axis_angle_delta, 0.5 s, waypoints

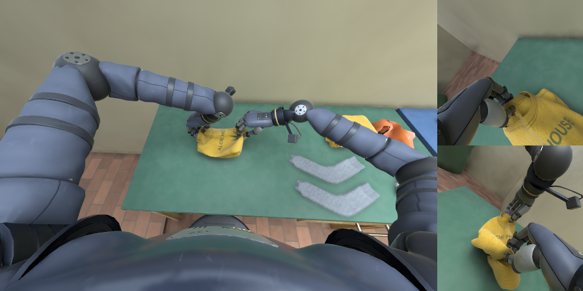R 478 -78 922, 4 34 -94, 10 93 35, 0, tips 17 44 122, 21 60 126, 5 56 124, -13 53 122, -28 55 109. L 493 91 917, -2 -5 -100, -44 -90 5, 0, tips 16 -46 121, 21 -58 125, 4 -54 123, -12 -53 121, -27 -55 109. Base. Head 3 58. Camera 119 4 1409, 53 3 -85, 5 -100 0

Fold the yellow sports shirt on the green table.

right position: -2.3 -1.7 -2.5; rotation: -0.06 0.53 0.84 0.1; thumb: 0.0 1.4 -0.6; index: -0.1 -1.3 -0.5; middle: 0.0 -0.3 -0.1; ring: 0.0 0.0 0.0; little: 0.0 0.0 0.0
left position: -2.3 -1.8 -2.6; thumb: 0.1 -1.0 -0.4; index: -0.1 1.0 -0.4; middle: 0.0 0.1 -0.1; ring: 0.0 0.0 0.0; little: 0.0 0.0 0.0
base: 0.0 0.0 0.0
head: -0.2 0.0
